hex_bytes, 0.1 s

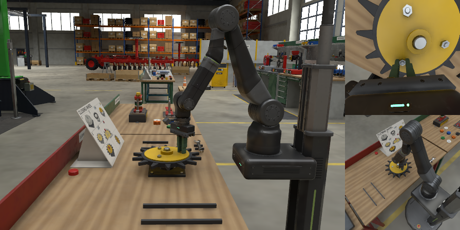R 47 416 1291, 0 100 0, -67 -1 74, 16. Base. Camera 510, 0 19 98, 100 -1 0

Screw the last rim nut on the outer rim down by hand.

800800800800800800BF1800800800
